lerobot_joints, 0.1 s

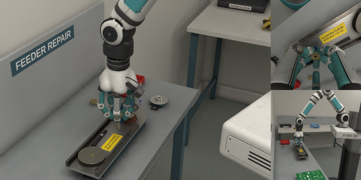R joints -16 35 111 0 34 -8, 532 138 84, 0 0 -100, 91 41 0, 19, tips 0 -18 146, 16 -4 146, 9 14 146, -9 15 145, -17 -6 146. Torso joints 816. Base. Camera -178 808 725, 60 -62 -50, -71 -70 2
{"j1.pos": -16.1, "j2.pos": 34.7, "j3.pos": 111.5, "j4.pos": 0.1, "j5.pos": 33.9, "j6.pos": -8.0, "grip.pos": 12, "thumb_x.pos": 0.0, "thumb_y.pos": -17.9, "thumb_z.pos": 146.0, "index_x.pos": 16.1, "index_y.pos": -4.2, "index_z.pos": 145.9, "middle_x.pos": 9.4, "middle_y.pos": 13.7, "middle_z.pos": 145.7, "ring_x.pos": -9.5, "ring_y.pos": 14.8, "ring_z.pos": 145.4, "little_x.pos": -16.8, "little_y.pos": -6.2, "little_z.pos": 145.7, "t1.pos": 815.9, "forward.pos": 0.0, "left.pos": 0.0, "turn_left.pos": 0.0}

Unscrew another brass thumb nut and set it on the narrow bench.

{"j1.pos": -16.0, "j2.pos": 34.5, "j3.pos": 111.6, "j4.pos": -0.2, "j5.pos": 34.0, "j6.pos": -33.6, "grip.pos": 2, "thumb_x.pos": 0.0, "thumb_y.pos": -3.5, "thumb_z.pos": 138.0, "index_x.pos": -3.8, "index_y.pos": -1.9, "index_z.pos": 133.9, "middle_x.pos": -0.3, "middle_y.pos": -3.0, "middle_z.pos": 134.4, "ring_x.pos": -0.4, "ring_y.pos": -1.2, "ring_z.pos": 135.4, "little_x.pos": 0.9, "little_y.pos": 2.0, "little_z.pos": 134.0, "t1.pos": 815.9, "forward.pos": 0.0, "left.pos": -0.1, "turn_left.pos": 0.0}
